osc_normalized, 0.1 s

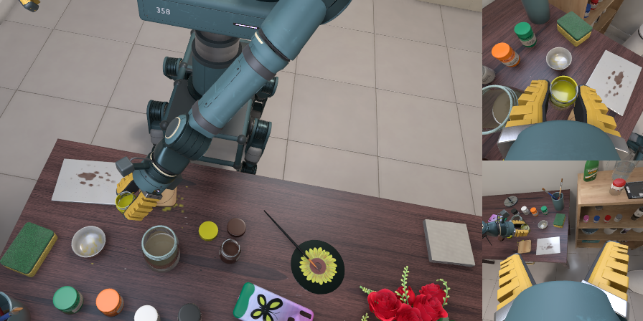R 475 -334 1099, 77 13 -62, 16 -99 0, 87. L 681 -64 845, 45 -54 -72, -83 -54 -12, 37. Camera 998 143 1596, -52 0 -85, -15 98 9

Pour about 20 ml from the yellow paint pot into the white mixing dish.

[0.000, 0.000, 0.000, 0.000, 0.000, 0.000, -1.00, 0.051, -0.057, -0.004, 0.083, -0.009, -0.078, 0.37]
